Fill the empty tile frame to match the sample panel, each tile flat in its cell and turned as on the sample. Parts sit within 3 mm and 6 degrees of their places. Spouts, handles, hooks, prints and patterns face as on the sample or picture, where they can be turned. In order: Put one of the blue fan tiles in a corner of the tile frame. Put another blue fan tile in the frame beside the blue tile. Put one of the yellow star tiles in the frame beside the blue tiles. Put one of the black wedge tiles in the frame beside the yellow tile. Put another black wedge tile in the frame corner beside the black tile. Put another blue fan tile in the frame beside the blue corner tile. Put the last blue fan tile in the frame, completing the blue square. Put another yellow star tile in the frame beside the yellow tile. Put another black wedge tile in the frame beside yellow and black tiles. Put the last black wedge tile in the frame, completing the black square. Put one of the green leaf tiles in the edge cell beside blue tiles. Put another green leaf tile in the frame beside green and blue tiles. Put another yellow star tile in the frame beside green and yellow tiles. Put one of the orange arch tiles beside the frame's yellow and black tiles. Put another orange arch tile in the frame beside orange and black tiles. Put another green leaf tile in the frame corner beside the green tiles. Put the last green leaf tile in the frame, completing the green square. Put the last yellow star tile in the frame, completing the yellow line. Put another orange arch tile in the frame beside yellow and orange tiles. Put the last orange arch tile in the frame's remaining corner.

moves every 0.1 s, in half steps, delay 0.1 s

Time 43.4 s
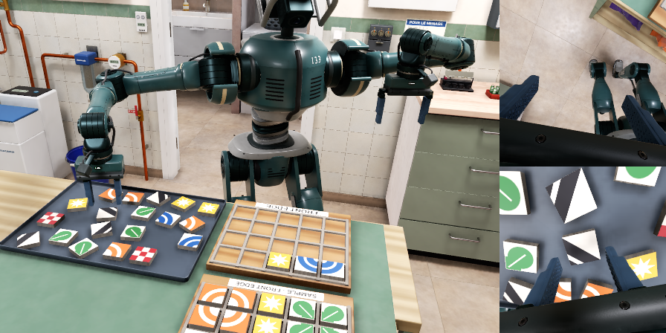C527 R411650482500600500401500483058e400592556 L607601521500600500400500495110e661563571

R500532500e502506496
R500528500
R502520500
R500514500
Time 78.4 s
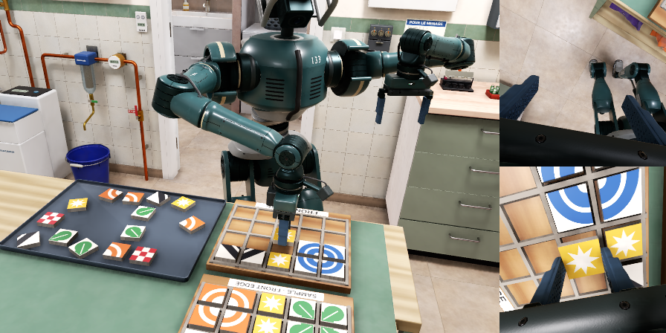C527 R526648450500600500480500402047e459574479 L607601521500600500400500495110e661563571

R498528502e506508498
R500524500e508506497
R500518500
R500512500
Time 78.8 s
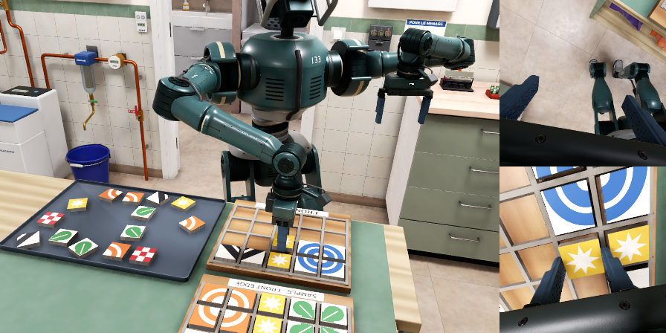C527 R526653450500600500480500402047e460575479 L607601521500600500400500495110e661563571

hold
R500502500
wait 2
R500500500500500502510
R500500500500500502503
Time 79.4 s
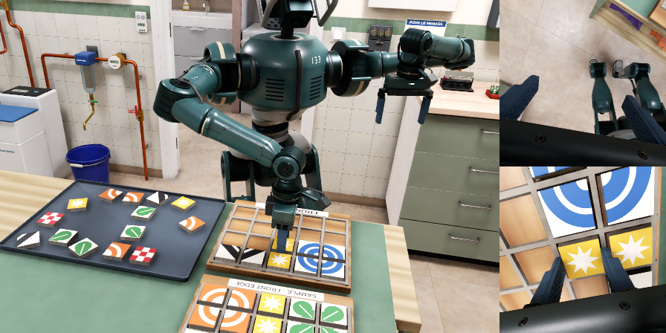C527 R526654450500600500480500402047e460576479 L607601521500600500400500495110e661563571

R500498500500500500500
R500496498
R500488500
R498480500
